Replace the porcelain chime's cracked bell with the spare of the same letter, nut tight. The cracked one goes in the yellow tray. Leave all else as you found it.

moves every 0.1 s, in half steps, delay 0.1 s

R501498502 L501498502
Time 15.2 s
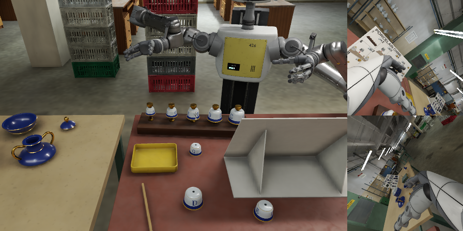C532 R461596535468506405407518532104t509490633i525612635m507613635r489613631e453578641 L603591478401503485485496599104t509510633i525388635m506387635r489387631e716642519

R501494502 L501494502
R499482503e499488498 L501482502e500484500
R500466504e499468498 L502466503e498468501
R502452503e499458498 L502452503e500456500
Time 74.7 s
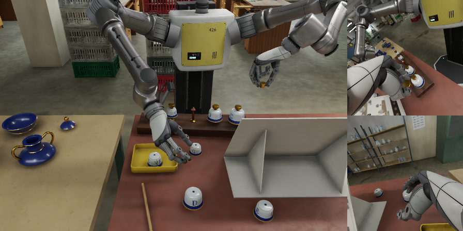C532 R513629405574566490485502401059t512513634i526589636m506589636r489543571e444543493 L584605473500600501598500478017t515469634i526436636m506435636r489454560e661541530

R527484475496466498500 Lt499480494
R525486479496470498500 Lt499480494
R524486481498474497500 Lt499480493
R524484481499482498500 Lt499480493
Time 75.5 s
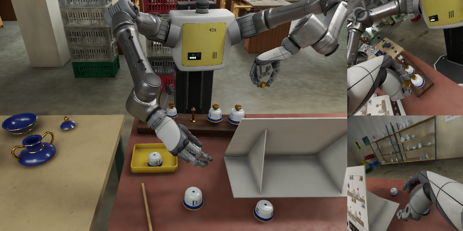C532 R522625398576564511515500401059t512513634i526589636m506589636r489543571e458547487 L584605473500600501598500478017t515469634i526436636m506435636r489454560e661541530

Lt499480494
Lt499480494
Lt499480494
Lt499480494 B504500500
Lt499480494 B511502500
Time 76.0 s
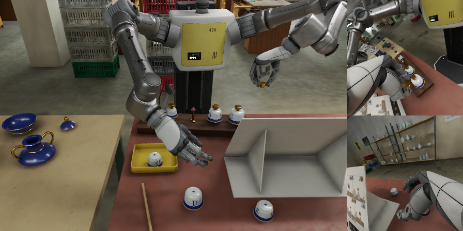C532 R522625398576564511514500401059t512513634i526589636m506589636r489543571e458547486 L584605473500600501598500478017t515469634i526436635m506435636r489454560e661541529

Lt499480494 B521503500
Lt499480494 B530504500
Lt499480494 B538505500
Lt499480494 B542506500
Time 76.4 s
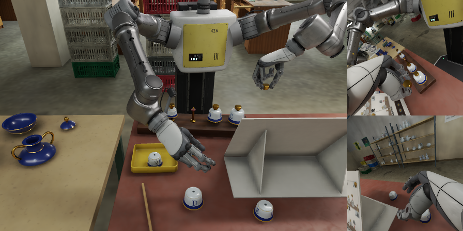C532 R525625388576564511514500401059t512513634i526589636m506589636r489543571e461548474 L587605463500600501598500478017t515469634i526436635m506435636r489454560e664542517

Lt499480494 B543507500
Lt499480494 B542507500
Lt499480494 B539506500
Lt499480494 B533504500
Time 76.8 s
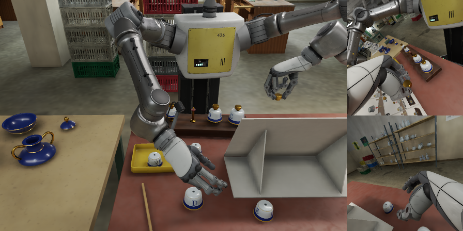C532 R530625370576564511514500401059t512513634i526589636m506589636r489543571e466547457 L592605445500600501598500478017t515469634i526436635m506435636r489454560e669541500

Lt499480494 B524503500
R496496505 Lt499480494 B514502500
Lt499480494
Lt499480494
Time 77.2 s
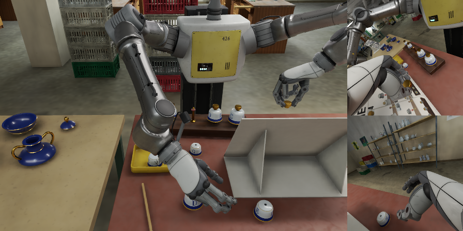C532 R532625361576564511514500401059t512513634i526589636m506589636r489543571e467547450 L594605436500600501598500478017t515469634i526436635m506435636r489454560e671541493

Lt499480494
Lt499480494
Lt499480494
Lt499480494
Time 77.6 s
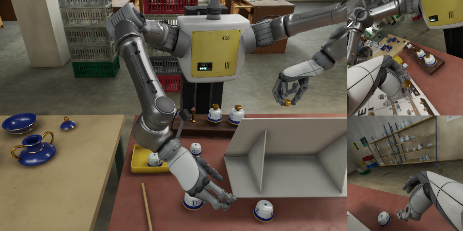C532 R532625361576564511514500401059t512513634i526589636m506589636r489543571e468548450 L594605437500600501598500478017t515469634i526436635m506435636r489454560e670541493

Lt499480494
Lt499480493
Lt499480493
Lt499480494
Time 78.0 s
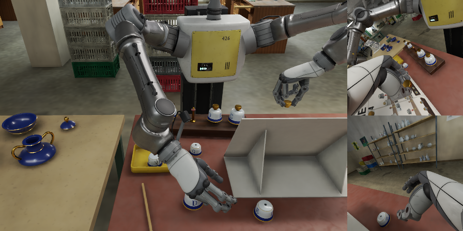C532 R532625361576564511514500401059t512513634i526589636m506589636r489543571e467547450 L594605436500600501598500478017t515469634i526436636m506435636r489454560e670541493

R506504503t500497500i500502500m500503500 Lt498480494
R521518508500496500500t499494500i500506500m500506500 Lt498480494
R540532516500492500500 Lt498480494
R554546522500488500500 Lt498480494
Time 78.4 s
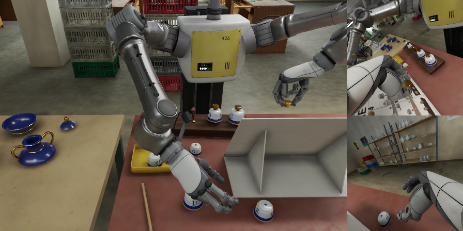C532 R535627362576564513516500401068t512509634i526593636m507593636r489543571e469550449 L594605436500600501598500478017t515469634i526436635m506435636r489454560e670541493

R565554524500486500500 Lt498480494
R571556526500486500500 Lt498480494
R570556524500486500500 Lt498480494
R563558524498488501500 Lt498480494
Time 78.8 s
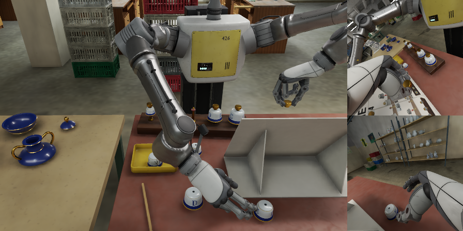C532 R549639367574564521526501404071t512508634i526595636m507595636r489543571e477560445 L594605436500600501598500478017t515469634i526436635m506435636r489454560e670541493

R554554522497492499500 Lt498480494
R545550518 Lt498480494
R534544515 Lt498480494
R529536513 Lt498480494
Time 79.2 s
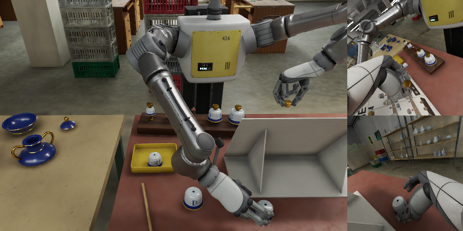C532 R561651371573564524532500405071t512508634i526595636m507595636r489543571e483569443 L594605436500600501598500478017t515469634i526436635m506435636r489454560e670541493

R520524511 Lt498480494
Lt498480494
R501500502 Lt498480494
R498496501 Lt498480494
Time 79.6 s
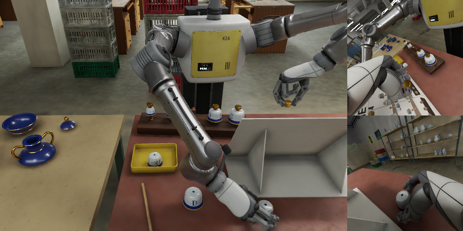C532 R564656372573564524531500405071t512508634i526595636m507595636r489543571e485572442 L594605436500600501598500478017t515469634i526436635m506435636r489454560e670541493

Lt498480494
Rt500503500i500499500m500497500 Lt498480494
Rt501506500i500495500m500494500 Lt498480494
Rt502509500i500492500m500491500 Lt498480494
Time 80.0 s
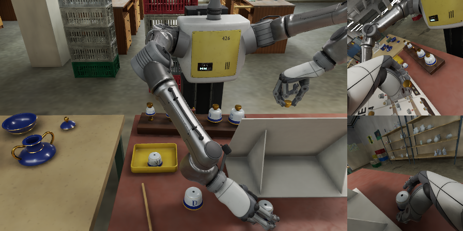C532 R565656372573564524531500405066t512510634i526593636m506592636r489543571e485572442 L594605436500600501598500478017t515469634i526436635m506435636r489454560e670541493

Rt502510500i500490500m500490500 Lt498480494
Rt502510500i500489500m500489499 Lt498480494
Rt502510500i500489499m500489499 Lt498480494
Rt501509500i500489500m500494500 Lt498480494
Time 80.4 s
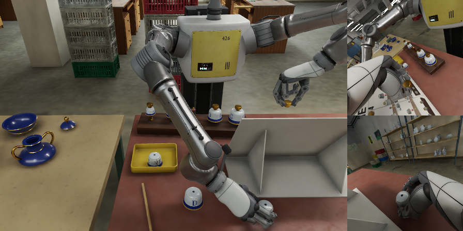C532 R565656372573564524531500405042t514521634i526579636m506579636r489543571e485572442 L594605436500600501598500478017t515469634i526436635m506435636r489454560e670541493

Rt500497500i500495500m501500500 Lt498480494
Rt500504499i499499500m500497499 Lt498480494
Rt501512497i499497498m500494497r500500497 Lt498480494
Rt502520496i499494498m499491497 Lt498480494
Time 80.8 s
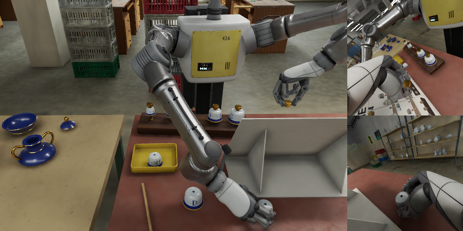C532 R565656372573564524531500405040t514521634i525577636m507578635r489543571e485572442 L594605436500600501598500478017t515469634i526436635m506435636r489454560e670541493

Rt501518496i499493498r500500497 Lt498480494
R491490501t501518497i499492499m500491498r500500497 Lt498480494
R476472495t501517497r500500497 Lt498480493
R459452494500502500500t501517497r500500497 Lt498480493
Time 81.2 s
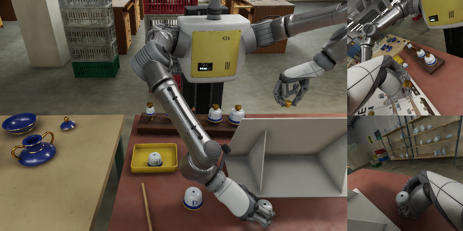C532 R562654371573564524531499405039t514523634i525577636m507578635r489543566e483570442 L594605436500600501598500478017t515469634i526436635m506435636r489454560e670541493

R441436498500508500500t501517496r500501497 Lt498480494
R433434504500516500500t501517496i499492498r500501497 Lt498480494
R439448519500526500500t501517496r500501497 Lt498480494
R447464533502534499500t501517496r500501498 Lt498480494
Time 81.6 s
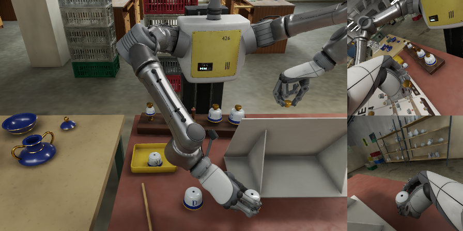C532 R550641372575564514519499402039t514523634i525577635m507578635r489544562e470557447 L594605436500600501598500478017t515469634i526436635m506435636r489454560e670541493

R452474540502536499500t501517496r500501498 Lt498480494
R456478544500534500500t501517496r500502499 Lt498480494
R458482548500534500500t501517496 Lt498480494
R459482549502534499500t501517496e413540533 Lt498480494
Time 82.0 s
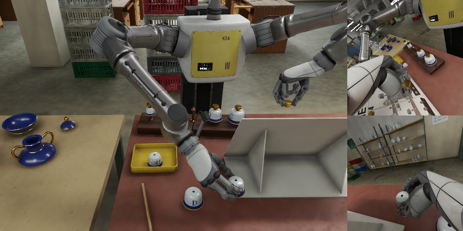C532 R540636380576564493491499400039t514523634i525576635m507578635r489546560e446559454 L594605436500600501598500478017t515469634i526436635m506435636r489454560e670541493

R462480550502536499500t501517496e436532528 Lt498480494
R467478550500536500500t501517496 Lt498480494
R468480551500536500500t501517496 Lt498480494
R471480554500536500500t501517496 Lt498480494
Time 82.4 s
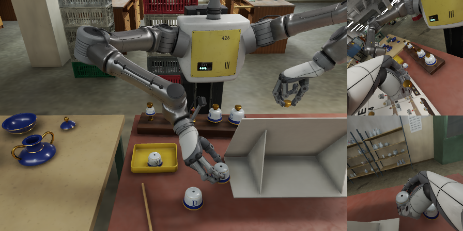C532 R532632390572564473464500407039t514523634i525576635m507578635r489547561e433564461 L594605436500600501598500478017t515469634i526436635m506435636r489454560e670541493

R477478555500536500500t501517496 Lt498480494
R481478555500536500500t501517496e507494496 Lt498480494
R489478557501536502500t501517496e524486486 Lt498480494
R497478558501536502500t501517496 Lt498480494
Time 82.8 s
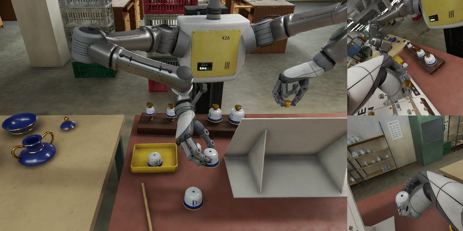C532 R526627401561564454440500420039t514522634i525576635m507578635r489547561e433563461 L594605436500600501598500478017t515469634i526436635m506435636r489454560e670541493

R502478559500536500500t501517496 Lt498480494
R506480561500536500500t501517496 Lt498480494
R509480562501538502500t501517496 Lt498480494
R512480560501538502500t501517497e581490457 Lt498480494
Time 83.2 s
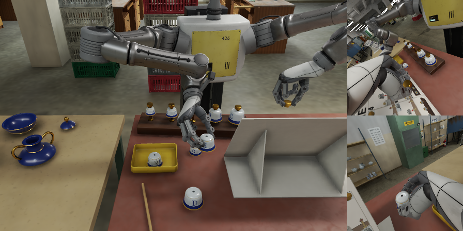C532 R525622413547564439421500439039t514522634i525576635m507578635r489547561e444562455 L594605436500600501598500478017t515469634i526436635m506435636r489454560e670541493

R515482561501536502500t501517497e598472461 Lt498480494
R516484560500536500500t501517496e611460468 Lt498480494
R518484562500538500500t501517496e617456473 Lt498480494
R516484560501538502500t501517496e622444487 Lt498480494
